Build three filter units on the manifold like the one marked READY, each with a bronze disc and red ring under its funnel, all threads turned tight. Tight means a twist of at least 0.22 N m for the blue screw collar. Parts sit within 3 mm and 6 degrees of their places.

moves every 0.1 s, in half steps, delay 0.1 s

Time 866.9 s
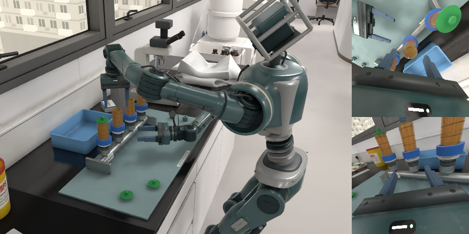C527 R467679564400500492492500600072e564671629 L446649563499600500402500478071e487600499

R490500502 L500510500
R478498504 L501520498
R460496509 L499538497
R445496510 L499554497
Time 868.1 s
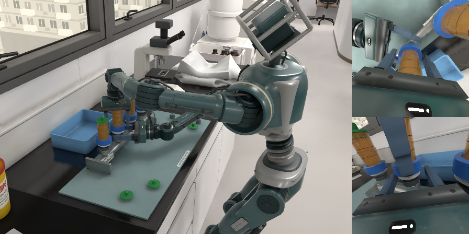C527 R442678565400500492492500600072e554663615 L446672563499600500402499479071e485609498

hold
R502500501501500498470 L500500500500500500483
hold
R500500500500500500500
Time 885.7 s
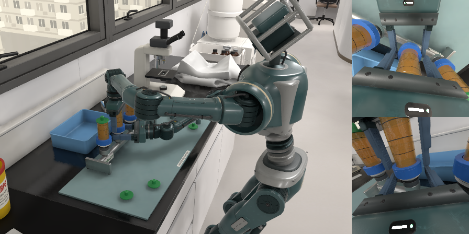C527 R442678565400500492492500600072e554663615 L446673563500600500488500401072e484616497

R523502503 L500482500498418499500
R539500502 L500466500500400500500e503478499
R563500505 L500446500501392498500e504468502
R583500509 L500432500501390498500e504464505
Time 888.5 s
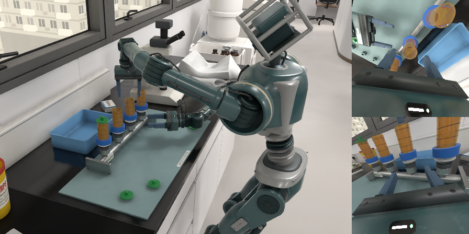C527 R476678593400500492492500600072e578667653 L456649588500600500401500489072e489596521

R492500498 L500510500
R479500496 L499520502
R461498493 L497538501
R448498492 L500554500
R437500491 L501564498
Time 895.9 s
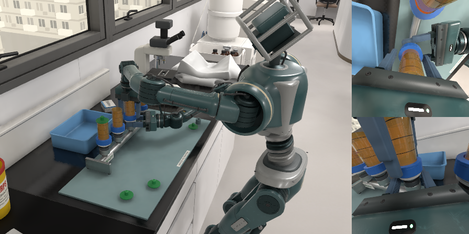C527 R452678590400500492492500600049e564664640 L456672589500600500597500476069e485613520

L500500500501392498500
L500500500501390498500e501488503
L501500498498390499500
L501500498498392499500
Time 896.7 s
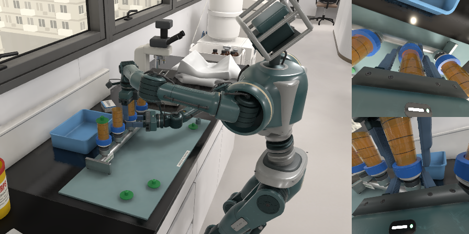C527 R452678590400500492492500600049e564664640 L456673589500600500520500598069e485610520

L500500500500390500500
L501500498501390498500
L499500497499390497500
L498500499499390497500e504484505
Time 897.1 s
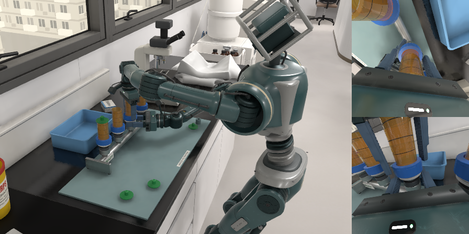C527 R452678590400500492492500600049e564664640 L456673589500600500443500582069e486609520

L500500500498392499500
L500500500498394499500
L500502500500408500500
L500500500500428500485
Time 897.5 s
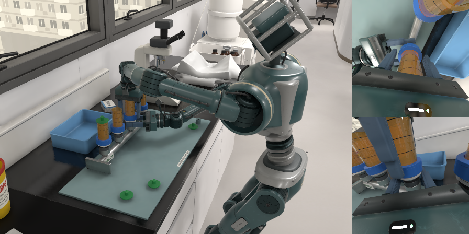C527 R452678590400500492492500600049e564664640 L455673589500600500402500518069e486606521

L501500498500460500500
hold
L498500499500498500500
hold
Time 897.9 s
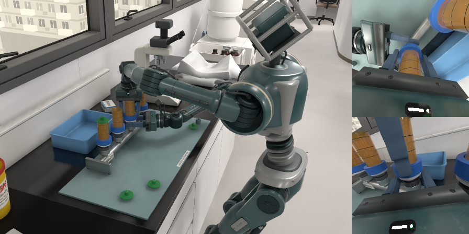C527 R452678590400501492492500600049e564664640 L456673589500600500400500492059e486606521

L500500500500500500493
L500500500500500500504
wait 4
L500500500500528500500
L500500500500558500500
L500500500502582501500
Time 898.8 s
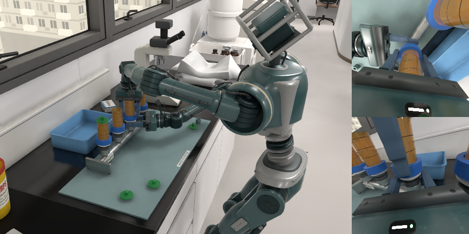C527 R452678590400501492492500600049e564664640 L456673589500600500400500506059e486606521

L500500500502598501500
L500500500502608501500
L500500500499610502500
L500500500501610503500
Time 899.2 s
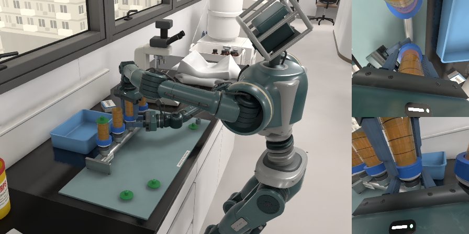C527 R452678590400500492492500600049e564664640 L456673589500600500437500578059e486609520

L500498500502610501500
L500498500500610500500
R500500500 L500498500499610502500
L500498500501610503500e500498500
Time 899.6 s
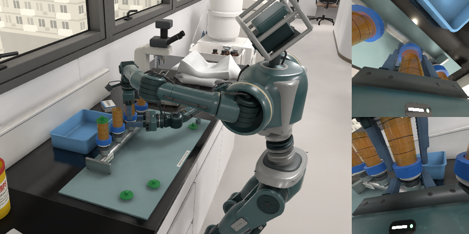C527 R452678590400500492492500600049e564664640 L456673589500600500512500599059e485611520

L501498498501610503500
R500500500500500500500 L499498497499610502500
L499498497499610502500
L498498499499610502500
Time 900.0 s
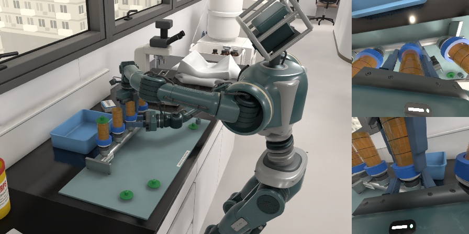C527 R452678590400500492492500600049e564664640 L456673589500600500574500567059e485611520

L498498499499610502500
L498498499501610503500
L499498497501610503500
L499498497501610503500
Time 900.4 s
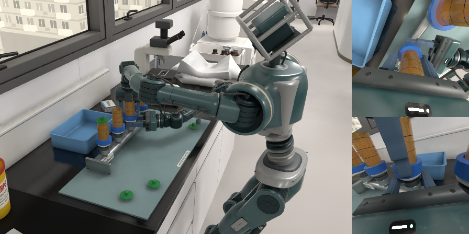C527 R452678590400500492492500600049e564664640 L456673589500600500600500493059e485613520

L496498498499608502500
L496498498499608502500
L496498498501610503500e500498496
L496498498501610503500
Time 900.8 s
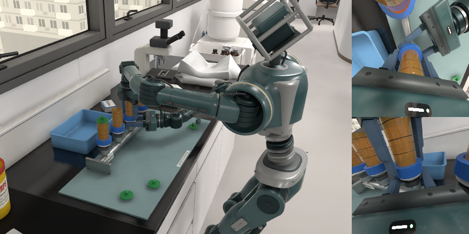C527 R452678590400500492492500600049e564664640 L456673589500600500564500423059e485615520

L496498498501608503500
L496498498502608501500
L496498498502610501500
L498496499501610503500
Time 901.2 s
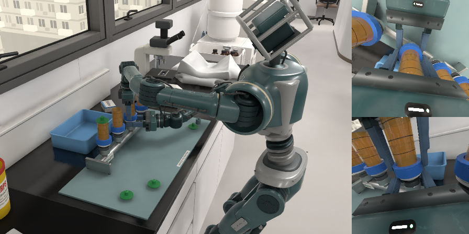C527 R452678590400500492492499600049e564664640 L456673589500600499489499401059e485615519

L498496499503606504500
L498496499502592501500
L497498501502572501500
L497498501500540500500
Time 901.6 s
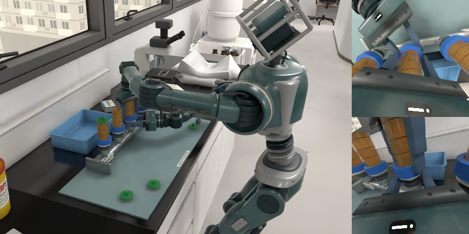C527 R452678590400500492492500600049e564664640 L456673589500600500426500433059e484616519

L498496499
L498496499499502502500
hold
L498496499500500500510
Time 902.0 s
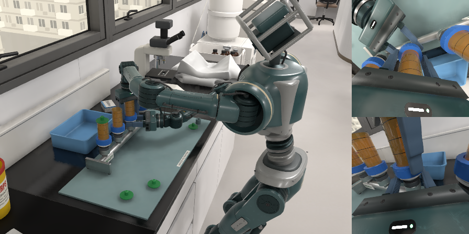C527 R452678590400500492492500600049e564664640 L456673589500600500418500442059e484617519

hold
L500498500
hold
L502502501499496502500
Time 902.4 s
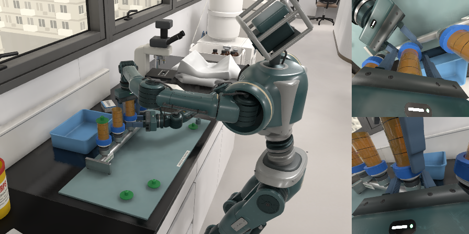C527 R452678590400500492492500600049e564664640 L455672589500600500418500442069e484616519

L500502500500474500500
L500500500500448500500e502492496
L500500500500424500500
L500500500500408500500
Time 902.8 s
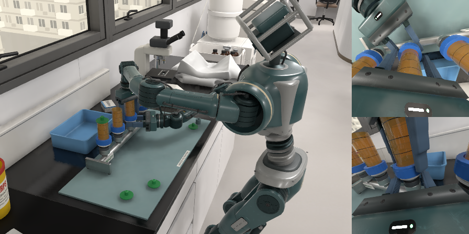C527 R452678590400500492492500600049e564664640 L455673589499600500443499418069e485615519

L500500500501400498500
L500500500501398498500
L500500500499398497500
L500500500499398497500
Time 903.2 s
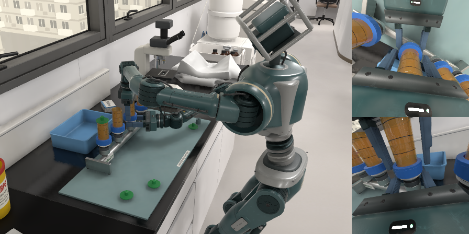C527 R452678590400500492492500600049e564664640 L456673589500600500514500401069e485615519

L500500500500398500500
L500500500500400500500e501490498
L500500500500414500500
L502500501501434498485
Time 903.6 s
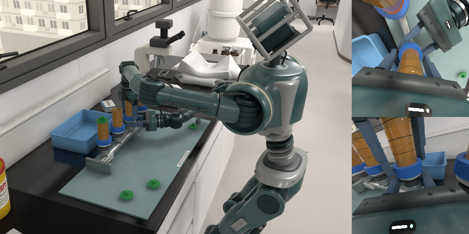C527 R452678590400500492492500600049e564664640 L455673589499600500575501434069e485613519

L502500501501462498500
hold
hold
hold
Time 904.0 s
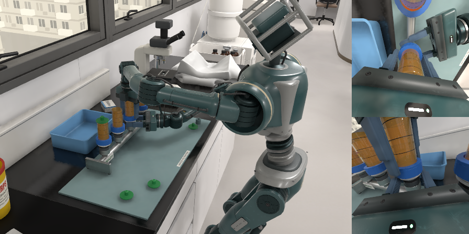C527 R452678590400500492492500600049e564664640 L456673589500600500585500447059e485613519

L500500500500500500493
L500500500500500500504
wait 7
L500500500499528502500
L500500500499558502500
L500500500499582502500
L498500499500598500500
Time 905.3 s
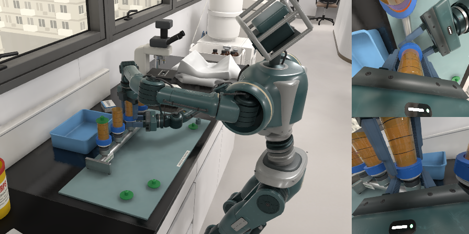C527 R452678590400500492492500600049e564664640 L456673589499600500567500426059e485614519

L498500499500608500500
L500500500500608500500
L500500500499592502500
L501500498499570502500
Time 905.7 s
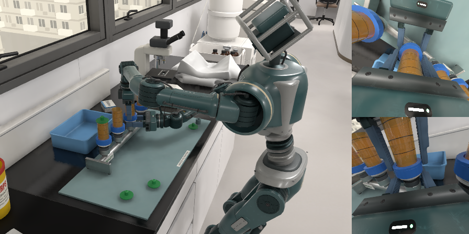C527 R452678590400500493493501600049e564664640 L456673589500600500497500400059e485615519

L501500498499542502500
hold
hold
hold
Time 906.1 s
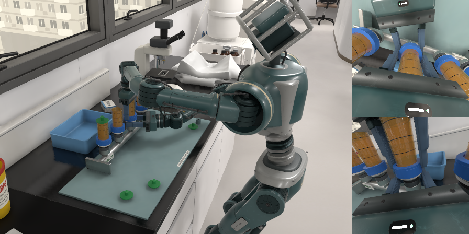C527 R452678590400500493493500600049e564664640 L456673589499600500473500404059e485616519

L498500499500514500500
L498500499500526500500
L500500500500520500500e501494503
L501500498
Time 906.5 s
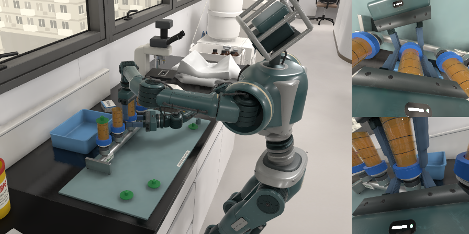C527 R452678590400500493493500600049e564664640 L456673589499600500462500407058e485615519

hold
L501500498500502500504
R500500500500498500523 L501500498500502500514
hold
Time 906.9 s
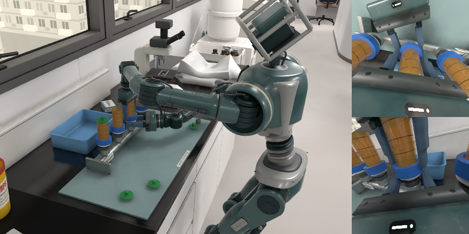C527 R452678590400500493493500600049e564664640 L456673589499600500462500407058e485615519

hold
hold
hold
hold
L500498500500496500500
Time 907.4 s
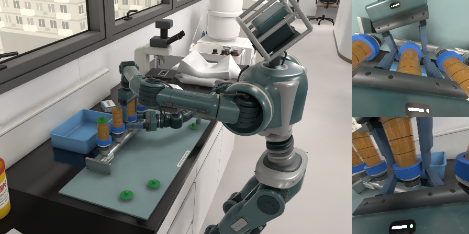C527 R452678590400500492492500600072e564664640 L456673589499600500461500408072e485615519

R503500499 L500496500500474500500
R509500500e502494505 L500492500500448500500
R524502501 L500482500499420497500
R541500503 L500468500499402497500
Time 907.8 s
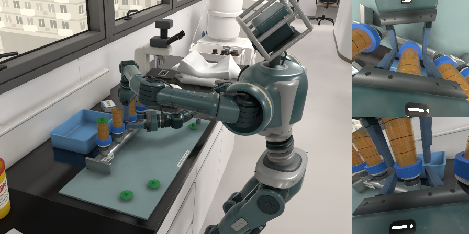C527 R454678590400500492492500600072e565664641 L456671588499600500487500401072e485614519

R563502505 L499448502500394500500
R582498511 L499432502500394500500
R593498525 L502422501501394498500
R592500545 L504422506499394497500
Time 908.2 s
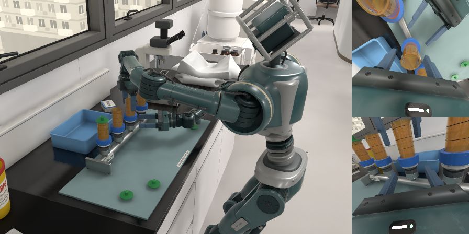C527 R468678592400501492492500600072e572665648 L455660589499600500560500420072e485609519

R580500568 L510436528498392499500
R565502583e577480564 L520454553498392499500
R546500586 L526474572500392500500
R530500578 L529488580500392500500
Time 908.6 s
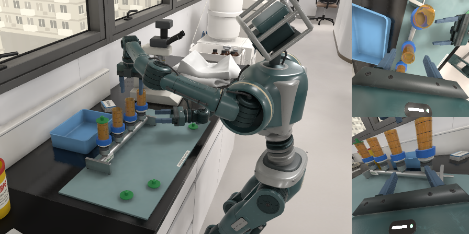C527 R485678606400500492492499600072e588664662 L459647596500600500599500486072e489602526

R510500559 L529500575501392498500
R496500538498500499500 L524506566501394498500
R490500520 L517510547500392500500
R492500507 L510512530498392499500
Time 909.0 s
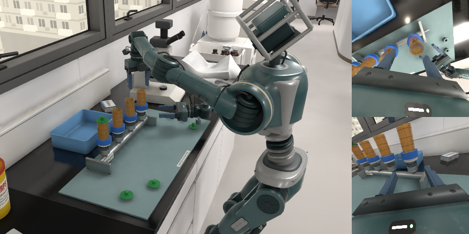C527 R486678618400500492492500600072e597660668 L464647611500600500579500561072e496601542

R496500500 L504508513501394498500
L504506506501394498500
L500502500500394500500
L500500500498392499500
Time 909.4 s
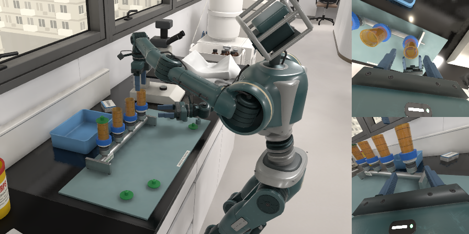C527 R486678618400500492492500600072e597660668 L466649614500600500512500599072e498602547

L500500500498392499500e507490504
L500500500500392500500
L500500500500392500500
L500500500501392498500
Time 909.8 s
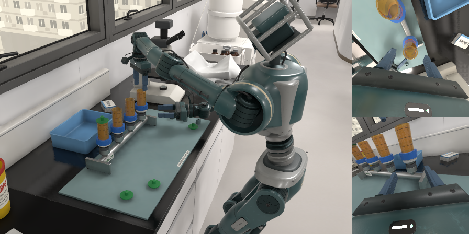C527 R486678618400500492492500600072e597660668 L466649614499600500430500571072e499600547

L500500500501394498500
L500500500499396497500
L500500500498410499500
L500500500498432499500
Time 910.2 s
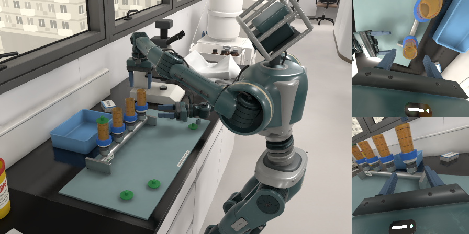C527 R486678618400500492492500600072e597660668 L465648614500600500401500512072e499600547

L500500500500462500500
L500502500500486500500
hold
hold
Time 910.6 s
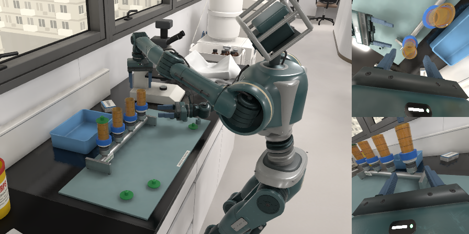C527 R486678618400500492492500600072e597660668 L465649614499600500401499488072e500599548

hold
R492500498 L501508498
R479500496 L501520498
R461498493 L498538499
R446498492 L500554500
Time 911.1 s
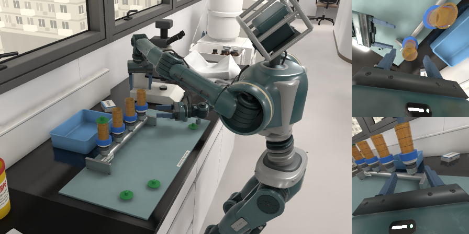C527 R483678617400500492492500600072e595661667 L466652614499600500401499488072e499600547

R437500492 L500564500
R433500495 L500566500
R439500496 L500560500
R448500496 L500552500
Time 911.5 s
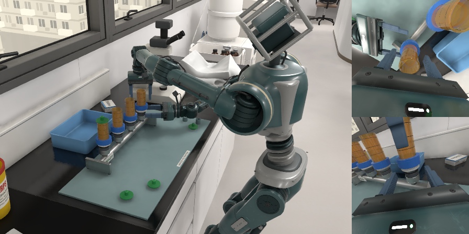C527 R469678616400500492492500600072e585661662 L465665614499600499401499489072e497605546

R464500495 L500536500
R479498498e480494490 L500522500
R491500500e490494497
hold
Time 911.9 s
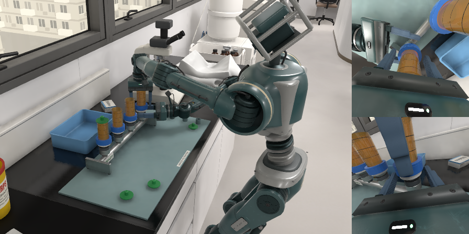C527 R462677616400500492492500600072e579661658 L465672614499600500401499489072e496609546

L500500500
R500500500502500501470 L500500500500500500482
R500500500
hold
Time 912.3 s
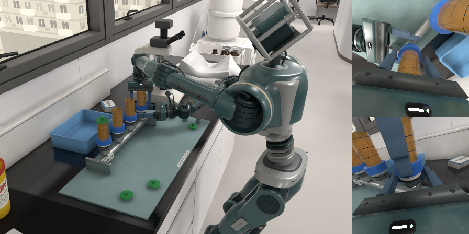C527 R462678616400500492492500600064e578661658 L465672614499600500401499489062e496609546

hold
hold
L500500500500500500493
L500500500500500500504
hold
R501500498500500500490
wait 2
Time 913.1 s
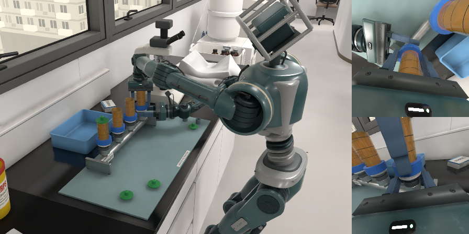C527 R462678616400500493493500600049e579661658 L466672614500600499401499489059e496609546

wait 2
L499500502502526501500
L499500502502556501500
L500500500502584501500
L500500500502602501500
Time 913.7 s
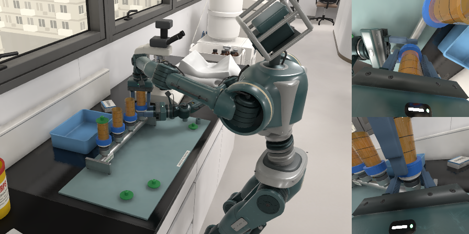C527 R462678616400500493493500600049e579661658 L465672614499600500401499516059e495610546

L500500500502608501500
L500500500500610500500
L502500501500610500500
L502500501502610501500
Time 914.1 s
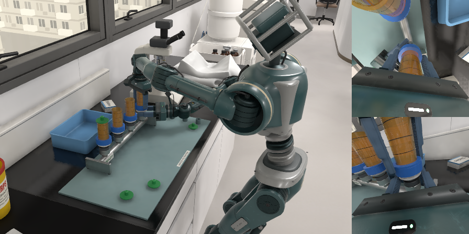C527 R462678616400500493493500600049e579661658 L465672614500600500450500587059e495612545

L503498499502612501500
L503498499500612500500
L503498499500610500500
L502498496500610500500e500498496
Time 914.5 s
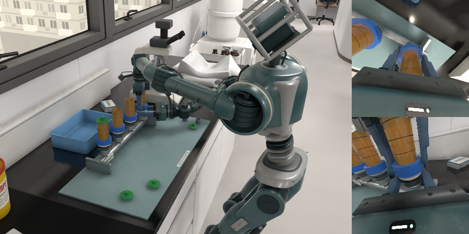C527 R462678616400500493493499600049e579661658 L465672615500600500520500598059e495613545

L502498496502610501500
L502498496500612500500
L500498496500612500500
L500498496500610500500
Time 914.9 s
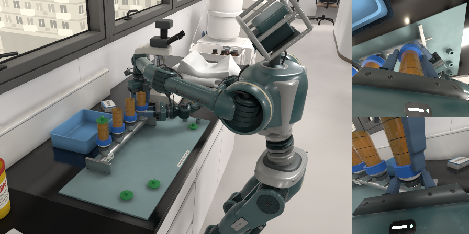C527 R462678616400500493493499600049e579661658 L465672615499600500585501553059e495613545

L501498494500610500500
L499498493499610502500
L498498495499610502500
L496498494499610502500
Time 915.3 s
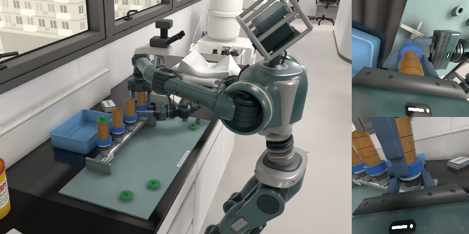C527 R462678616400500493493499600049e578661658 L466672615500600500597501474059e494614545

L496498494499610502500
L496496494501610503500
L496496495501610503500
L496496495501610503500
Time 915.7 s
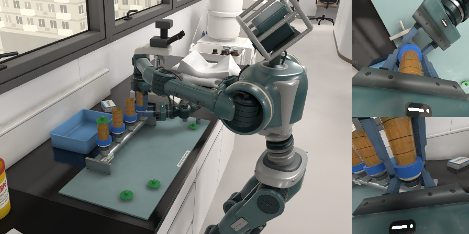C527 R462678616400500493493499600049e578661658 L466672615500600500548500412059e494615545

L495496497501610503500
L495496497501610503500
L495496497501610503500
L496496498501608503500
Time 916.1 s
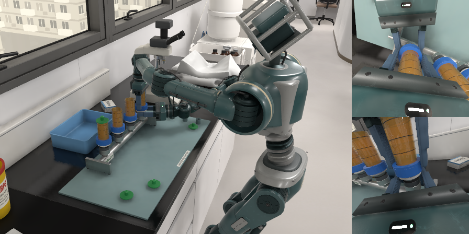C527 R462678616400500493493499600049e578660658 L466672614500600499469500405059e494616545

L496496498502592501500
L496496500502570501500
L497496501501540503500
L497496501501514503500
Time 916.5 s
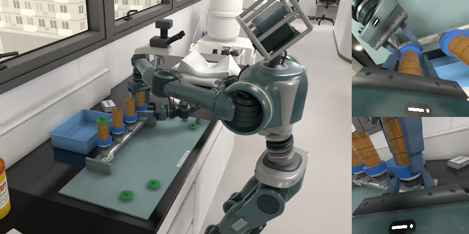C527 R462678616400500493493500600049e578661658 L466672614501600500420500440059e494617545

hold
hold
L497496501502500501510
hold
hold
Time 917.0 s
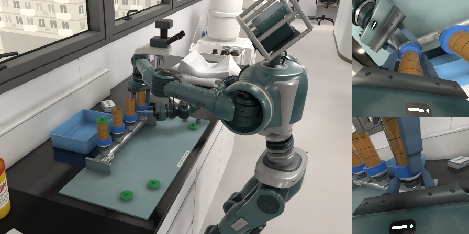C527 R462678616400500493493500600049e578661658 L466672614500600500418500442060e494617544

hold
L501502498500484500500
L501502498498460499500
L500500500498432499500e504490506
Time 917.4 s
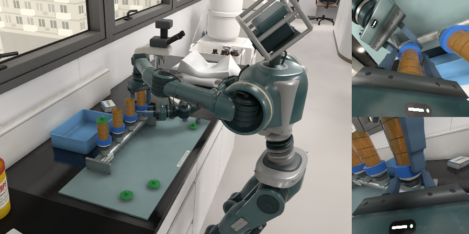C527 R462678616400500493493500600049e579661658 L465672614500600500421500439069e493617544

L500500500500408500500
L500500500500396500500
L500500500499392497500
L500500500499390497500
